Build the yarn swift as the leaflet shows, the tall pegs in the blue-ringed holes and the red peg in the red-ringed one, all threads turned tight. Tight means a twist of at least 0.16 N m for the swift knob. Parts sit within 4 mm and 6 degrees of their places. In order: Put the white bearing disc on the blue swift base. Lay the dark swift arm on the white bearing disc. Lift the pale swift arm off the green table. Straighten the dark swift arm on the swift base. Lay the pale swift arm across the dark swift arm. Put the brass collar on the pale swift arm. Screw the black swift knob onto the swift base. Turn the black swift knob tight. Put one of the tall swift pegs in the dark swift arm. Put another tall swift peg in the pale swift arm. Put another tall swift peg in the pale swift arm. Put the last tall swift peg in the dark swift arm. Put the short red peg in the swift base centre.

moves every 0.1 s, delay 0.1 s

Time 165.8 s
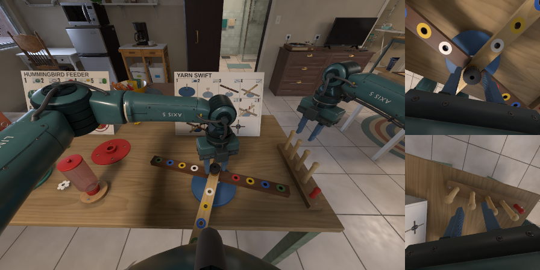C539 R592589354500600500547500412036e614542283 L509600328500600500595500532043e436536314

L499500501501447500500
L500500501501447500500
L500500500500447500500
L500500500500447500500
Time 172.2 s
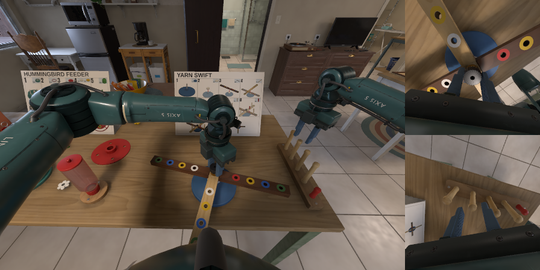C539 R591594354500600500547500412036e614543283 L508600328500600500552500415033e435537314

R500523500
R500519500
R501511500
hold
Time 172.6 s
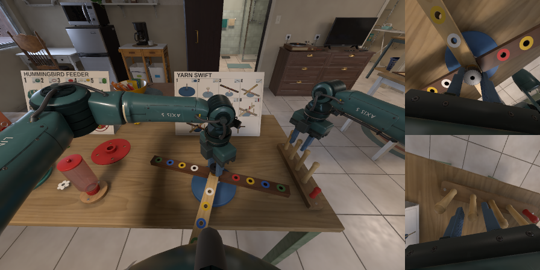C539 R590602354500600500547500412036e613547283 L508600328500600500552500415033e435537314

hold
hold
R500500500500500500464 L501499500500501500515
hold
hold
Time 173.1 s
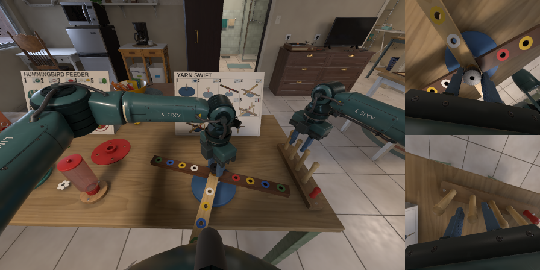C539 R591603354500600500547500412032e613548283 L509600328500600500552500415040e435537314

hold
hold
hold
R500498500 L500498500
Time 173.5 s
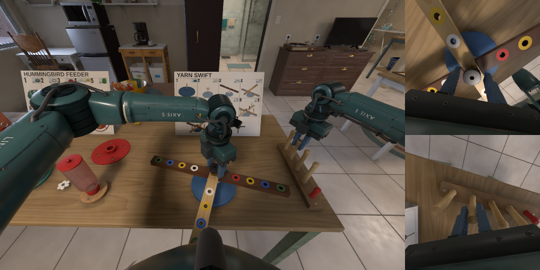C539 R591603354500600500547500412017e613548283 L509600328500600500551500414048e435537314

R500488500 L500488500
R498476500 L497477499500499500500
R492464498 L481474495500494500500
R483458497 L463478489500488500500
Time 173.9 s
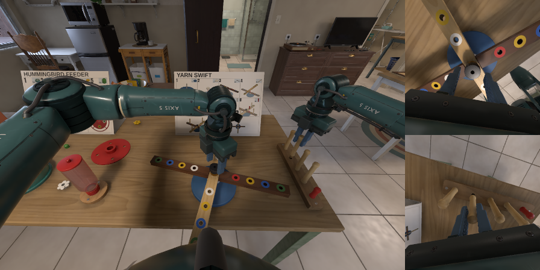C539 R590596354500600500547500411017e613546283 L507593328500600500553500415048e434534314

R469462495 L450484486500484500500
R456471494 L446491484500483500500
R450481493 L445494484500482500500
R447487493 L445495484499482501500
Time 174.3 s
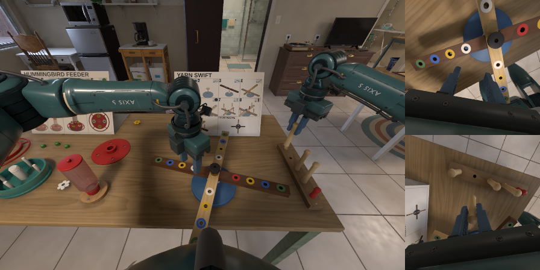C539 R575582352500600500547500412017e611540286 L487587322501600501571500429048e416530309

R446493492 L445495484499482501500e450496471
R446496492 L445494484499482501500e451496466
R446497492 L445494483500482500500
R445497493 L445495483500482500500
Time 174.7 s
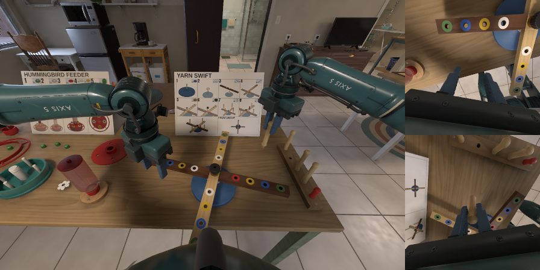C539 R552579349500600500547500411017e602539294 L463585315500600501587500450048e394530297

R445497493499500500500 L445495484499482500500
R446498493 L446494484499482501500
R446498493 L445494484500481501500
R445497492 L446494484500482501500
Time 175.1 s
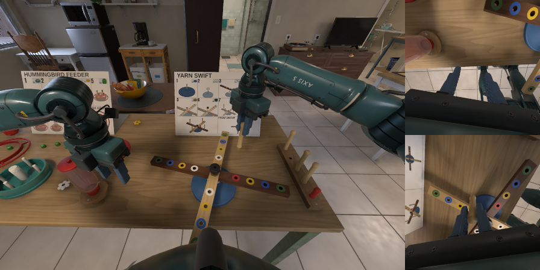C539 R529578347501600499546499411017e589538302 L440583308500600501597500475048e375532276

R445497492 L447495485499483500500
R446498493 L450495486499484500500
R446498493 L460496489500486500500
R445497493 L472497492500490501500
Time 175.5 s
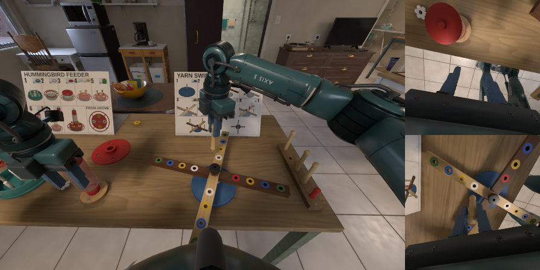C539 R506577344500600499546499411017e572537307 L418580301501600500600499500048e365537252

R445497493 L485498496
R446499493
R448502493
R452506494
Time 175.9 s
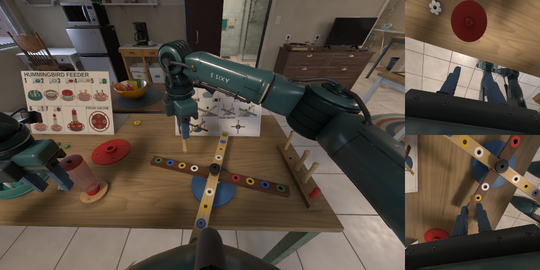C539 R483576341501600499546499411017e551534309 L413580300500600500600500506048e364538244

R466512495
R481515497
R493511500
hold
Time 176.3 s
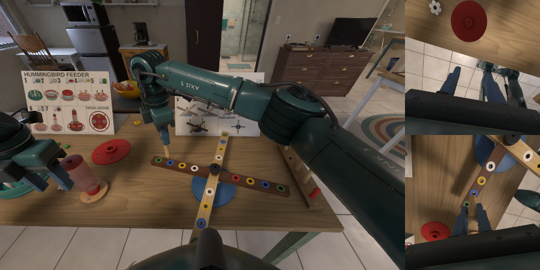C539 R470581339500600500547499411017e537535307 L413580300500600500600500506048e364538244

hold
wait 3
L500501500
hold
hold
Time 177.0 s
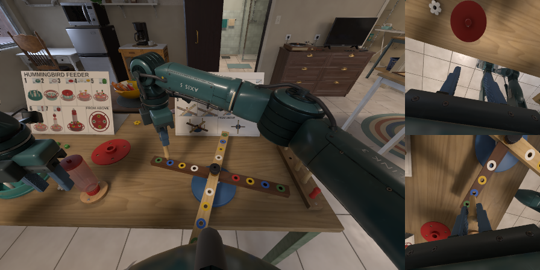C539 R470581339500600500547500412017e536536306 L413580300500600500600500506048e364538244

hold
R503504498
R505507497
R504507498
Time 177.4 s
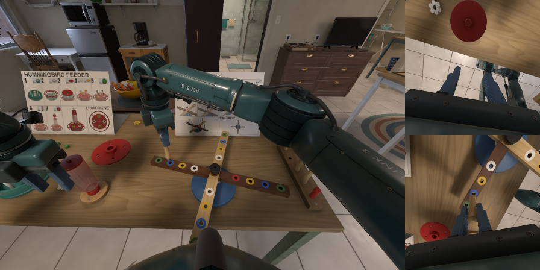C539 R471582339500600500547500412017e537536307 L413580300500600500600500506048e364538244

R501504500
R500504500
R500505500
R500506500
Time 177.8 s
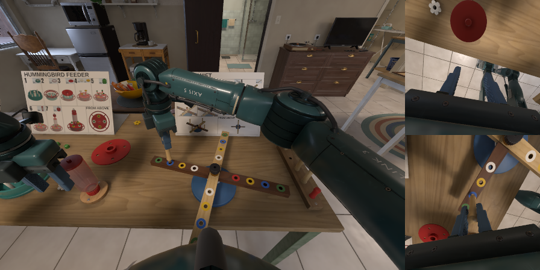C539 R471584338500600500547500412017e538538307 L413580300500600500600500506048e364538244

R500507500
R500508500
R500508500
R500507500
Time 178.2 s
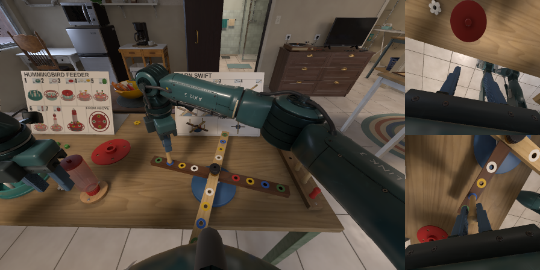C539 R471587338500600500547499412017e539539307 L413580300500600500600500506048e364538244

R500505500
hold
hold
hold
R500500500500500500519
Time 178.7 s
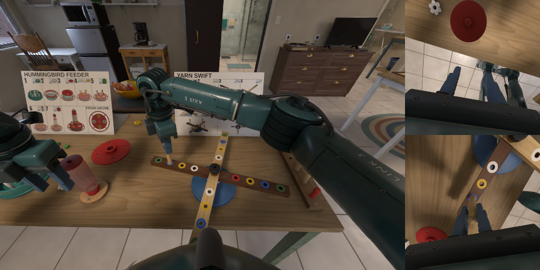C539 R471589338500600500547500412017e539540307 L413580300500600500600500506048e364538244

hold
hold
hold
hold
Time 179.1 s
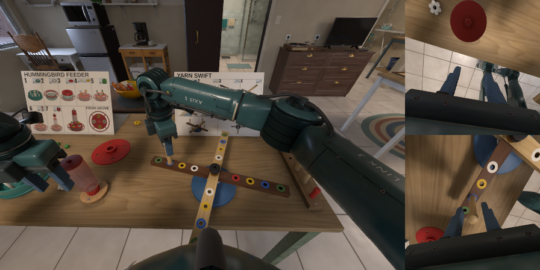C539 R471589338500600500547500412036e539540307 L413580300500600500600500506048e364538244

hold
R500494500
R500483500
R501468500
R503456499
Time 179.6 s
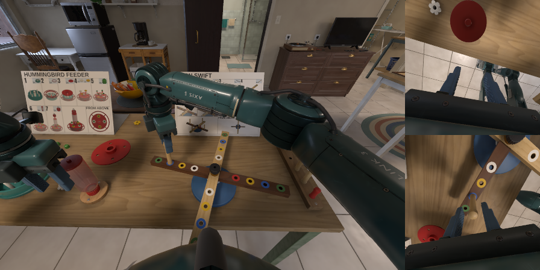C539 R471584338500600500547500412036e539539307 L413580300500600500600500506048e364538244

R514456498e512472500
R532466497e531474503
R547480496
R553493495
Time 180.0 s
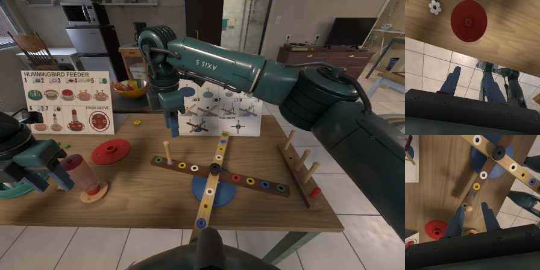C539 R480568338500600500547500411036e545528307 L413580300500600500600500506048e364538244

R554503495e557495498
R554509495e556497494
R555511495
R555513495
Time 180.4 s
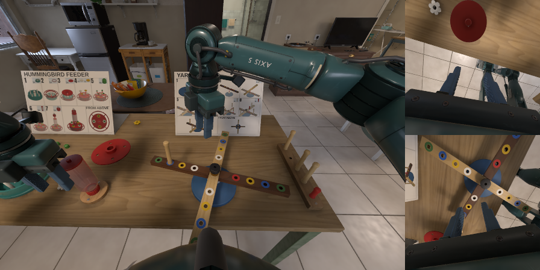C539 R503569335500600500547500411036e568526307 L413580300500600500600500506048e364538244

R554514496
R553514495
R553514495
R554513495
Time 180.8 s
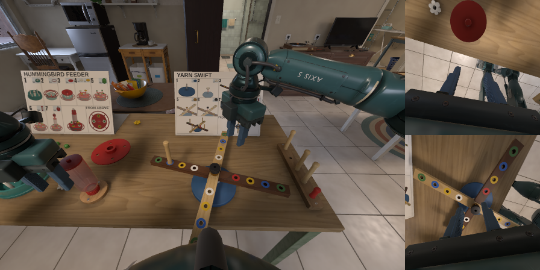C539 R526574333500600500547500411036e590530301 L413580300500600500600500506048e364538244

R554513496
R553513496
R553513495
R553513495e534506466
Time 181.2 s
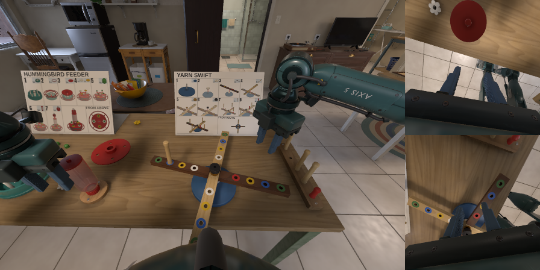C539 R549580331500600500547500412036e607535289 L413580300500600500600500506048e364538244

R553513496e530504466
R553512496
R552512495501500500500
R551512496
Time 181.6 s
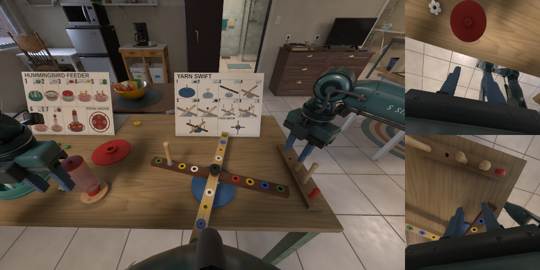C539 R571587328500600500547500412036e620538275 L413581300500600500600500506048e364538244

R543511496
R533508498
R520510499
R509516499
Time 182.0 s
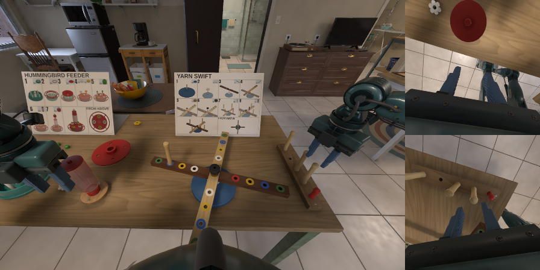C539 R588591327499600501547501412036e627540263 L413581300500600500600500506048e364538244

R502521500
R500523501
R499522501
R499518500
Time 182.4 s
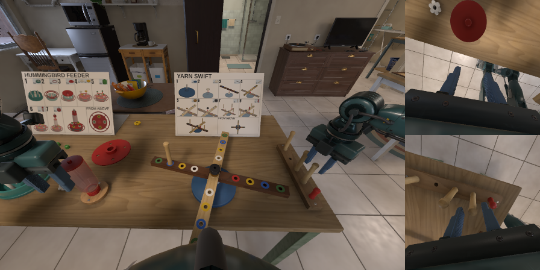C539 R589600327500600500547500412036e627542262 L413581300500600500600500506048e364538244

R500512500
hold
hold
hold
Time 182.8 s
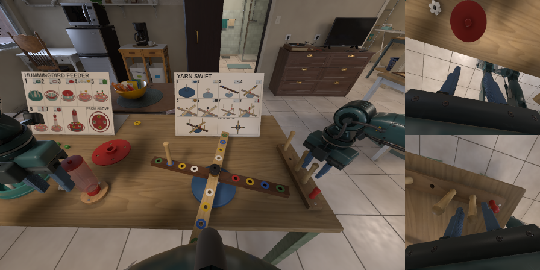C539 R589604327500600500547500412036e627544262 L413581300500600500600500506048e364538244

hold
R500500500500500500464
hold
hold
hold
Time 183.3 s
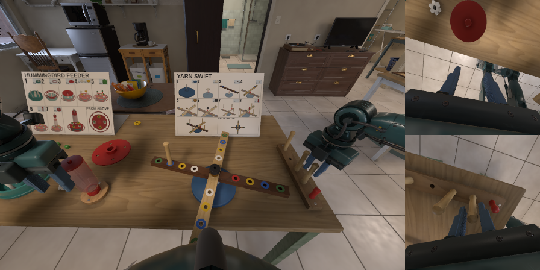C539 R589604327500600500547500412020e627544262 L413581300500600500600500506048e364538244

hold
hold
R500498500
R500488500
R498475499
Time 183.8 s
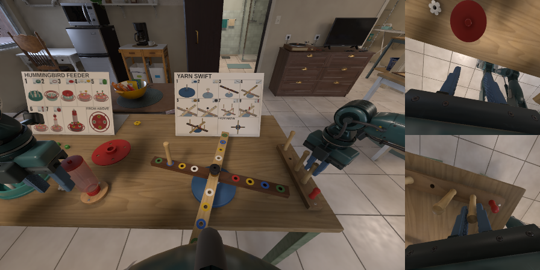C539 R589603326500600500547500412017e627544262 L413581300500600500600500506048e364538244

R492462496
R483456492
R470461487
R459470482
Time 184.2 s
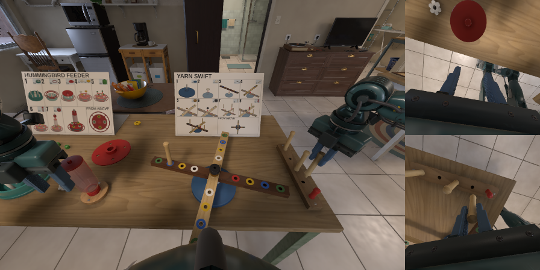C539 R584587325500600501547501411017e627540262 L413581300500600500600500506048e364538244

R453479479
R450485478499500500500
R449490478e486491524
R448492478
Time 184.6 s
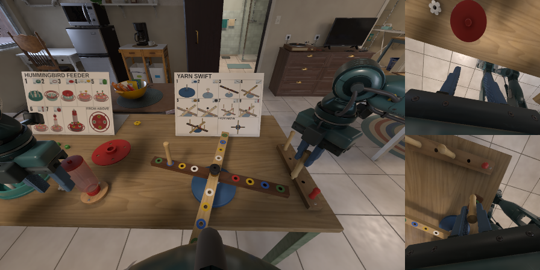C539 R564578316500600500547500412017e623538270 L413581300500600500600500506048e364538244

R448493477
R448494477
R448495478
R448495478
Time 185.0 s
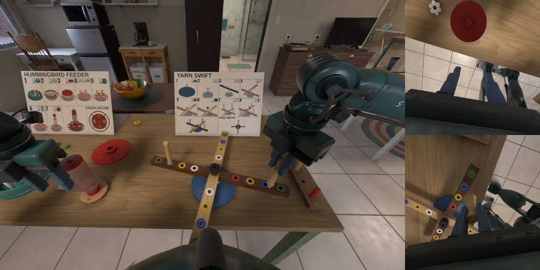C539 R542575307500600500547500412017e614533283 L413580300500600500600500506048e364538244

R448494478e457486532
R448494477
R448496477
R448500478
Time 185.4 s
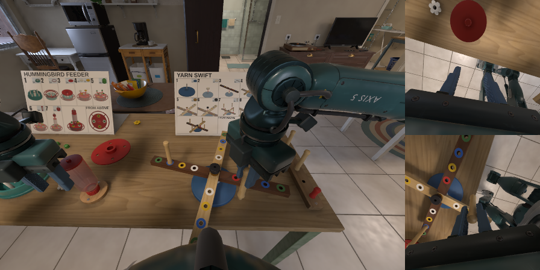C539 R519572297500600500547500412017e596528297 L413580300500600500600500506048e364538244

R452510480
R458518483
R472523488
R487523495
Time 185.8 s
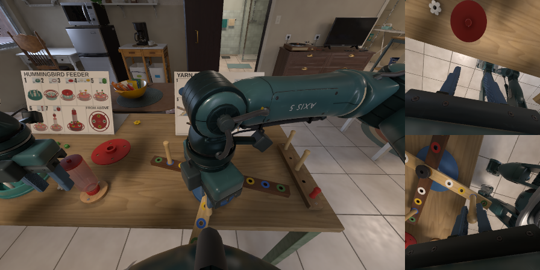C539 R500577289500600500547500412017e575526306 L413580300500600500600500506048e364538244

R497514499 L500500500
R500505500
hold
hold
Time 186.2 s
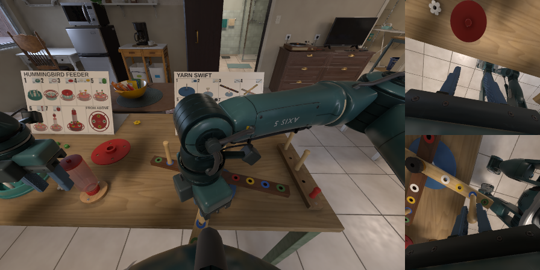C539 R498582289500600500547500411017e571529307 L413580300500600500600500506048e364538244

R499501500
R498502501
R498505501
R499507500
R500508500
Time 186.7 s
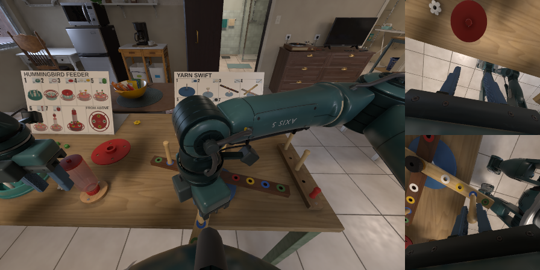C539 R498583289500600500547500412017e570530307 L413580300500600500600500506048e364538244

R500508500
R500508500
R500508500
R500507500
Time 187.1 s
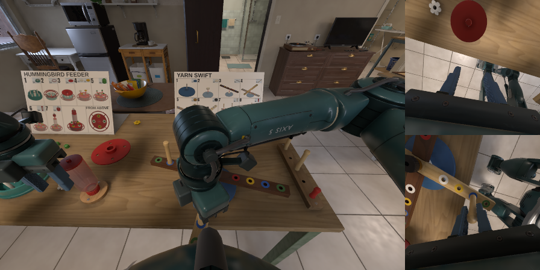C539 R498587289500600500547500412017e570532307 L413580300500600500600500506048e364538244

R500505500
hold
hold
hold
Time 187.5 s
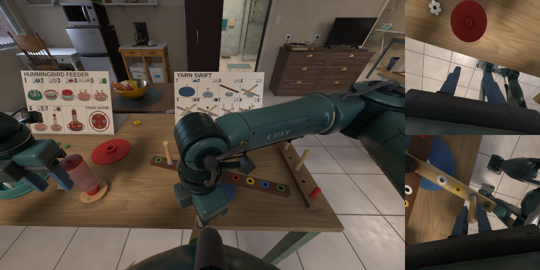C539 R498589289500600500547500412017e570533307 L413580300500600500600500506048e364538244

R500500500500500500519
hold
hold
hold
hold
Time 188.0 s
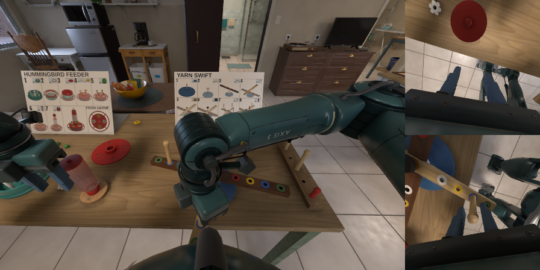C539 R498589289500600500547500412035e570533307 L413580300500600500600500506048e364538244

hold
R500494500
R500482500
R501467501
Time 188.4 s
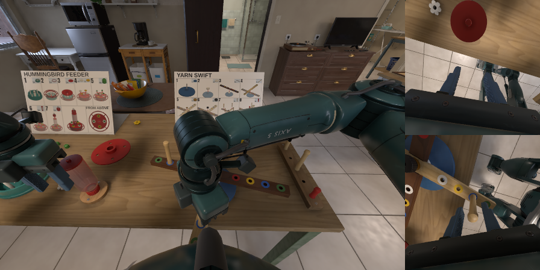C539 R498587289500600500547500412036e570533307 L413580300500600500600500506048e364538244

R503456502
R512456510
R525466521
R536480531500500499500
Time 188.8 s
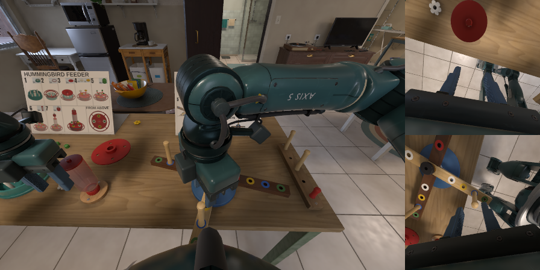C539 R501570292499600500547500412036e573525306 L413580300500600500600500506048e364538244

R542493536e541504486
R542503537e541510485
R542509536e539511483
R542511536
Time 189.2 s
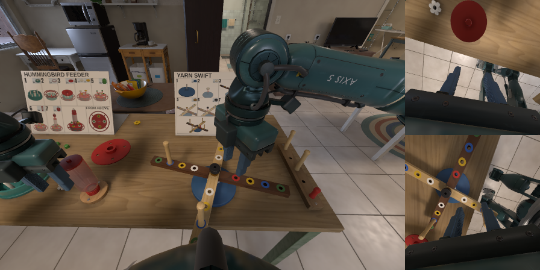C539 R519568307500600500547500412036e590526300 L413580300500600500600500506048e364538244

R542512536
R541512536
R541512536
R541512536
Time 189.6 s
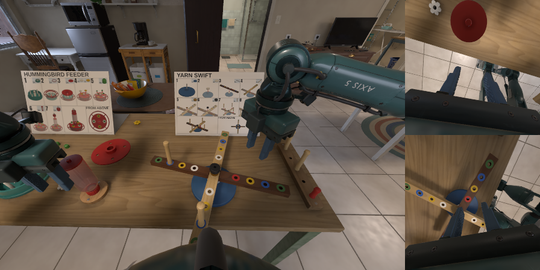C539 R537573322500600500547500412036e603531293 L413580300500600500600500506048e364538244

R542513537
R541513537
R541512536
R541512536
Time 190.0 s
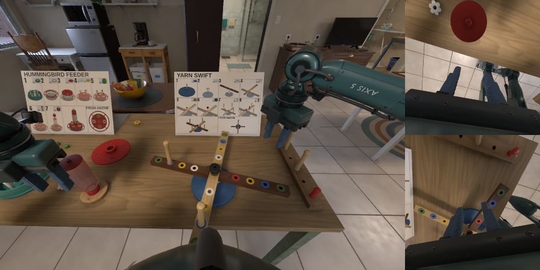C539 R555579337500600500547499412036e609535288 L413580300500600500600500506048e364538244

R541512537
R541513537
R541513537
R540512536
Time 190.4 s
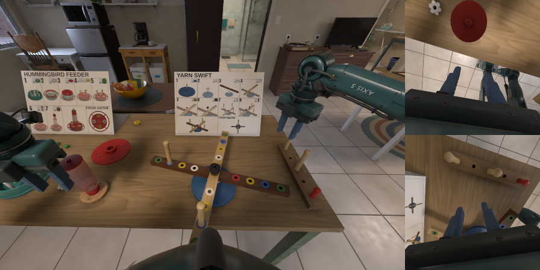C539 R573584352500600499547499412036e609538287 L413580300500600500600500506048e364538244

R539511536
R533510531
R525508524501500500500
R515510515
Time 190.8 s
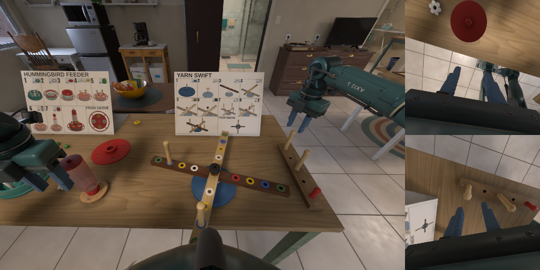C539 R589589365500600499547499412036e604539292 L413580300500600500600500506048e364538244

R505516507
R500521502
R499523501
R499521501
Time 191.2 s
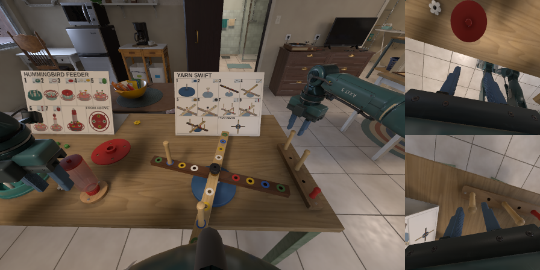C539 R591596368500600500547500412036e602541294 L413580300500600500600500506048e364538244

R499518501
R499512500
hold
R500501500
